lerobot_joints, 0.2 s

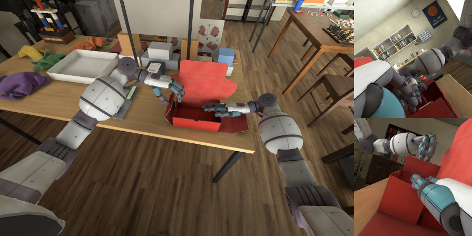R joints 55 23 -20 69 97 -91 -70, 695 -128 -11, -24 48 -84, 9 88 48, 34, tips 70 129 92, 37 178 119, 7 188 127. L joints 53 36 -22 95 103 -76 -61, 673 130 135, 2 -49 -87, -4 87 -49, 54, tips 22 -15 154, 30 -87 154, 6 -92 154. Torso joints 475. Base. Camera 189 16 629, 60 12 -79, 20 -98 0
{"right_j1.pos": 54.6, "right_j2.pos": 23.2, "right_j3.pos": -20.3, "right_j4.pos": 69.3, "right_j5.pos": 97.0, "right_j6.pos": -91.1, "right_j7.pos": -70.3, "right_grip.pos": 28, "right_thumb_x.pos": 70.1, "right_thumb_y.pos": 128.5, "right_thumb_z.pos": 91.9, "right_index_x.pos": 37.3, "right_index_y.pos": 177.5, "right_index_z.pos": 119.1, "right_middle_x.pos": 6.5, "right_middle_y.pos": 187.5, "right_middle_z.pos": 127.2, "left_j1.pos": 52.9, "left_j2.pos": 35.8, "left_j3.pos": -22.4, "left_j4.pos": 95.5, "left_j5.pos": 102.7, "left_j6.pos": -76.4, "left_j7.pos": -61.3, "left_grip.pos": 45, "left_thumb_x.pos": 21.7, "left_thumb_y.pos": -15.4, "left_thumb_z.pos": 153.8, "left_index_x.pos": 29.9, "left_index_y.pos": -87.2, "left_index_z.pos": 153.7, "left_middle_x.pos": 5.9, "left_middle_y.pos": -91.9, "left_middle_z.pos": 153.8, "t1.pos": 475.2, "forward.pos": 0.0, "left.pos": 0.0, "turn_left.pos": 0.0}

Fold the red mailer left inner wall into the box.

{"right_j1.pos": 54.3, "right_j2.pos": 23.1, "right_j3.pos": -20.7, "right_j4.pos": 69.1, "right_j5.pos": 96.3, "right_j6.pos": -90.7, "right_j7.pos": -71.0, "right_grip.pos": 30, "right_thumb_x.pos": 72.1, "right_thumb_y.pos": 125.5, "right_thumb_z.pos": 94.9, "right_index_x.pos": 37.3, "right_index_y.pos": 177.7, "right_index_z.pos": 119.0, "right_middle_x.pos": 5.5, "right_middle_y.pos": 186.3, "right_middle_z.pos": 128.6, "left_j1.pos": 51.8, "left_j2.pos": 37.4, "left_j3.pos": -19.4, "left_j4.pos": 93.6, "left_j5.pos": 106.6, "left_j6.pos": -78.5, "left_j7.pos": -64.3, "left_grip.pos": 35, "left_thumb_x.pos": 21.4, "left_thumb_y.pos": -21.6, "left_thumb_z.pos": 152.7, "left_index_x.pos": 29.9, "left_index_y.pos": -81.2, "left_index_z.pos": 153.7, "left_middle_x.pos": 5.9, "left_middle_y.pos": -85.9, "left_middle_z.pos": 153.8, "t1.pos": 474.7, "forward.pos": 0.0, "left.pos": 0.0, "turn_left.pos": 0.0}
